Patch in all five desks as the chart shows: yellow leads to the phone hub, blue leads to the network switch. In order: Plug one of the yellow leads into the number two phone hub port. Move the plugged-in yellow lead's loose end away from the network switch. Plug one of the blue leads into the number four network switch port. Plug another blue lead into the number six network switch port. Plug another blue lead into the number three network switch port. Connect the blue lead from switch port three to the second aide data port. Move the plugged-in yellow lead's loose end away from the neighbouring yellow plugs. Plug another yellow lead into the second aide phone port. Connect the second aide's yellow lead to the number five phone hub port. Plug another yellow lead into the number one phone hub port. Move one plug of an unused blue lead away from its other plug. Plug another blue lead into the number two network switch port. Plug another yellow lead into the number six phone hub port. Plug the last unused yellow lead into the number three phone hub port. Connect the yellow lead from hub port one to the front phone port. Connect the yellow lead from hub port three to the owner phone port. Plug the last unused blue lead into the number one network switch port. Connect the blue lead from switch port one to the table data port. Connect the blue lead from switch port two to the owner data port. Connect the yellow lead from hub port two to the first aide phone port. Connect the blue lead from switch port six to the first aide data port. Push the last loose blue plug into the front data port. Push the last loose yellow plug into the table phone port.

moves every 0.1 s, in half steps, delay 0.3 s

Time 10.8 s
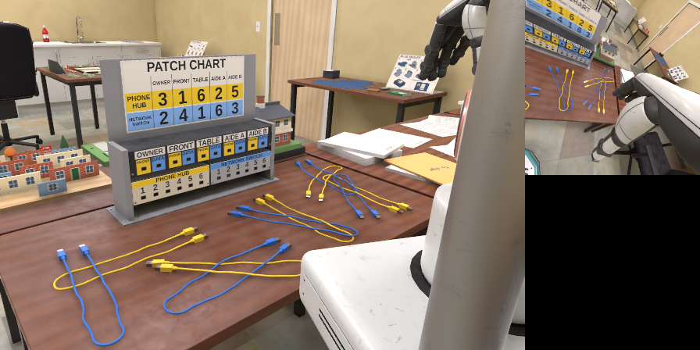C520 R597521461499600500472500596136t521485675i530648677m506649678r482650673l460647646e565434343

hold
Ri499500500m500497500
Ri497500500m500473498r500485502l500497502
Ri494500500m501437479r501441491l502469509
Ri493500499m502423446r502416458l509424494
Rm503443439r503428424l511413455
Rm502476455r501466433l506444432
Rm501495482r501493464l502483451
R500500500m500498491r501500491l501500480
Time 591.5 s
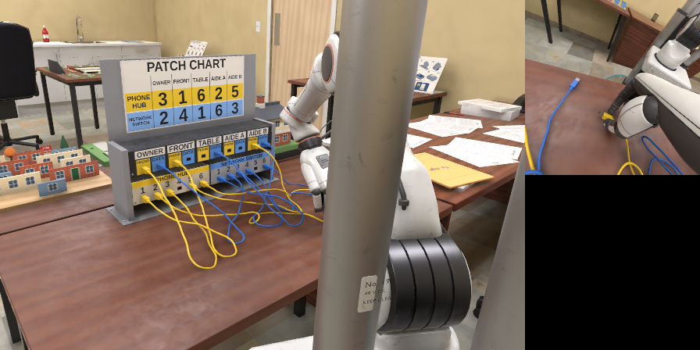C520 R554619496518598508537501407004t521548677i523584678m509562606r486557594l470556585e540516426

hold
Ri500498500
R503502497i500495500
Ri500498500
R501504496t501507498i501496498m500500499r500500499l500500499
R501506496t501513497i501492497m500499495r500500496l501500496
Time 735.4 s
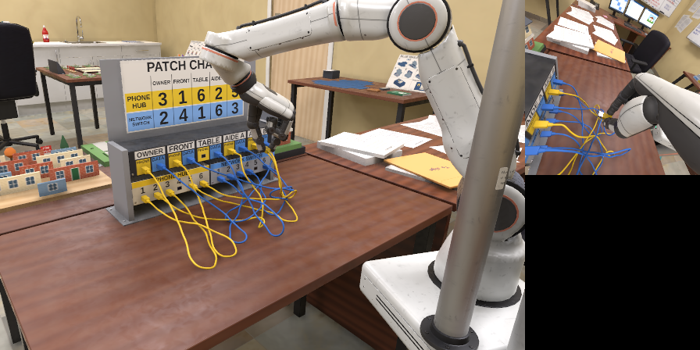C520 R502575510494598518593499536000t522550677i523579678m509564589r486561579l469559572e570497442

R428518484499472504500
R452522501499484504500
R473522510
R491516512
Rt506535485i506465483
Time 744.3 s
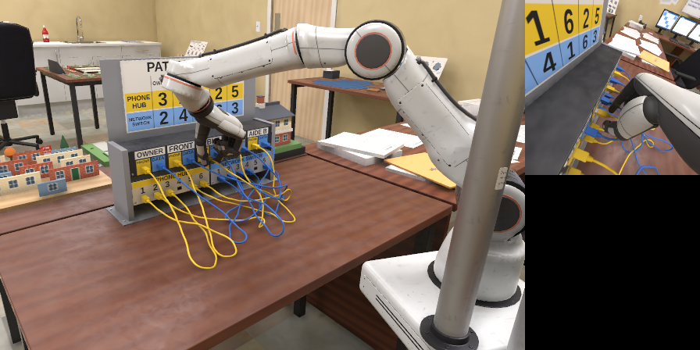C520 R468588520480595524577500563009t521544677i522589678m509562605r486557594l469555584e554509445

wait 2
Rt500506500i500495500
hold
Rt500506500i500494500
Rt500505500i501494500
Rt500505500i501494500
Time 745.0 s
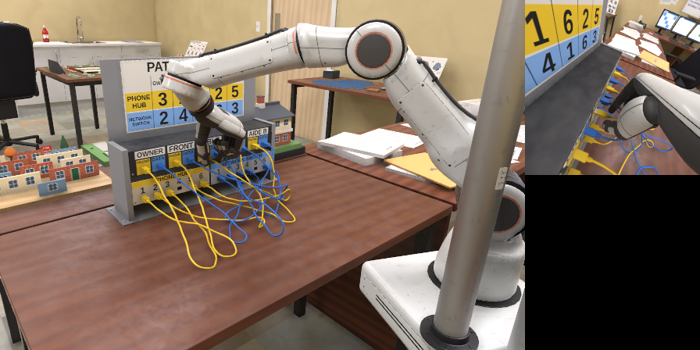C520 R469587520480595524577500563004t521548677i522585678m509562605r486557594l469555584e554509445

Rt500505500i501494500
Rt500505500i501494500
Rt500507497i501492497r500500499
Rt502523492i504477491m500500496r500500496l501501497
Rt504536485i507464483m500499495l501501496
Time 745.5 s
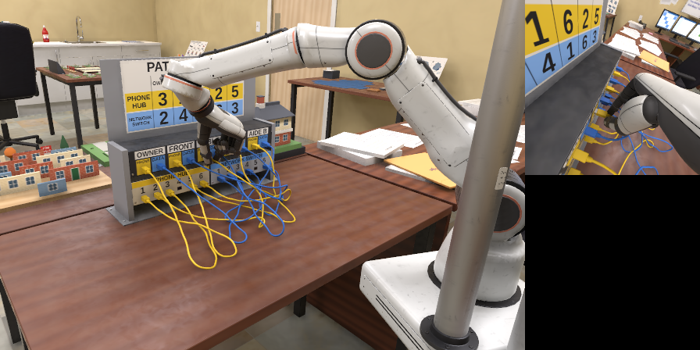C520 R469587520480595524577500563000t521554677i523579679m509562605r486557594l469555584e554509445

R500498498t505540483i508460481r500500496
R499496498t505540482i508460480m500500495r500500496l501501496
R496494499i508459480m500500495r500500496
R496494501t506541480i509457478r500501496l501501497
R493494504m500500496r500501496l500501497
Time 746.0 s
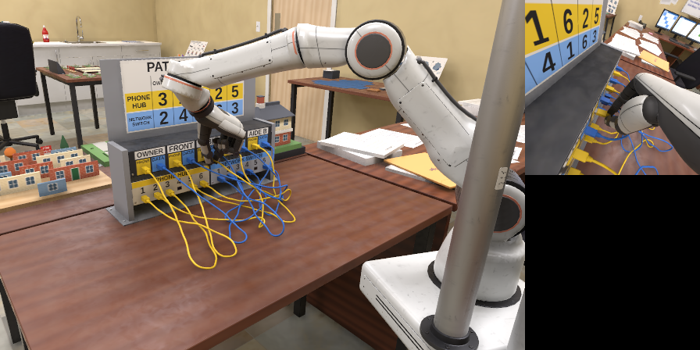C520 R468587519480595524577500563000t521557676i523577679m509561599r486557588l470557579e554509445

R492494506t506541480m500500496r500501496l500501497
R489494510t506540481m500500496r499501496l500501497
R489494512m500501496r499501497l500501497
R487494511
R484492513m500502498r500502498l500501498
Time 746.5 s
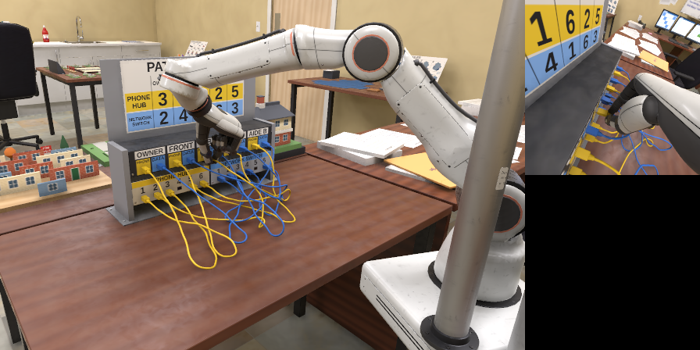C520 R467588519481595524578500563000t520560675i523578679m509561592r486559582l469558574e552510445

R484492515
R484490515
R484488515
hold
hold
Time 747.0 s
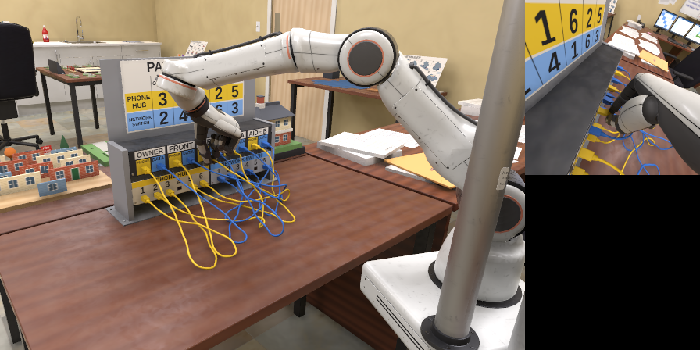C520 R466588520482595523578500562000t519560675i523578679m509563590r486560580l469560572e551512446

R496488507t507537482i509457478
R506490501t506523489i506470486m500500503r500499502l501499502
R506490500t503497498i501497496m500497506r500499505l501497506
R504486501t502478501i499518499m500499513r500499509l502495509
R495474503t501476501i498522500m500499511r500498507l501497509
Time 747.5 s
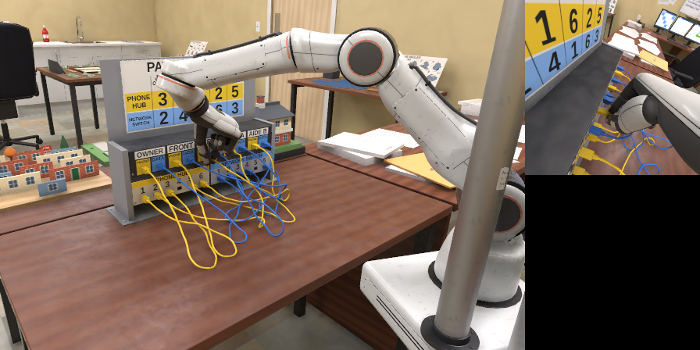C520 R466588520481595524578500563000t520560676i523577679m509563590r486560580l469559572e552511446

R491460504t500477502i498523501r500499503
R508460485t500492501i499509501m499500503r500500503l500501504
R527458467i500501500m499500502r500500503l500500502
R544452447t500502500i500497500
R553454435m500500501r500499502
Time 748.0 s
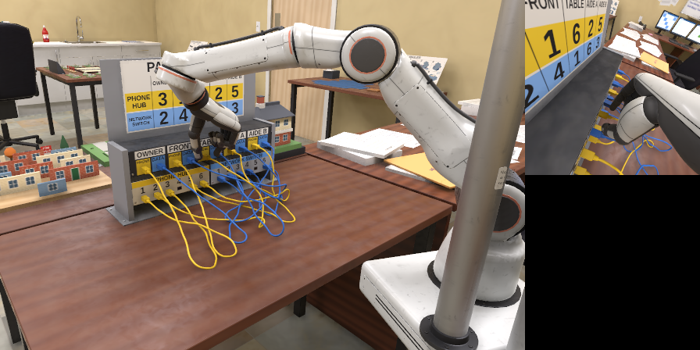C520 R467580518480595524577500563026t521534677i521600678m509562604r486558590l470556584e553509445

R557454430r500499502
R556454433
R549460444
R540468456
R526480469
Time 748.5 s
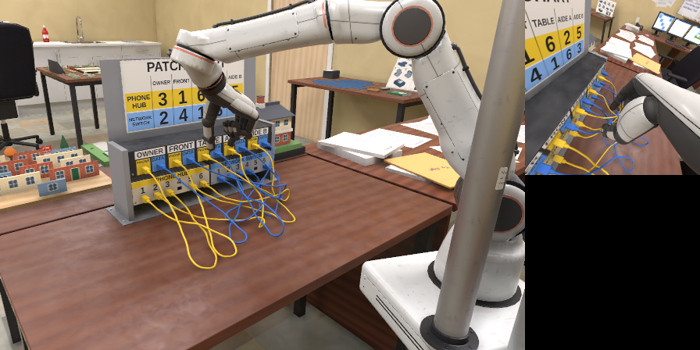C520 R480569503479595525577500564023t521536677i522598678m509561605r486557593l469555585e569496436

R517486480
R509494490
R503496497
hold
hold
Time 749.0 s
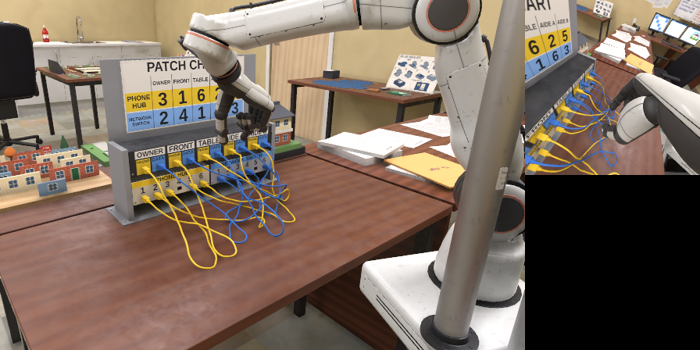C520 R486564495480595525577500564023t521536677i522598678m509561605r486557593l470555585e576492432

hold
hold
hold
hold
hold
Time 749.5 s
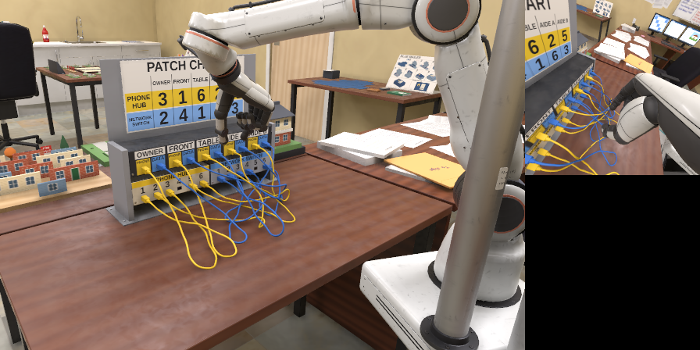C520 R486564495480595524577500563023t521536677i522598678m509561605r486557593l470555585e576492432

hold
hold
hold
hold
hold
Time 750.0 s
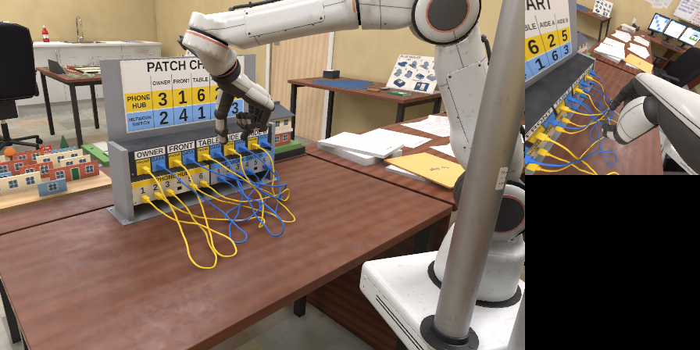C520 R486564495480595524577500563023t521536677i522598678m509561605r486557593l470555585e576492432

done
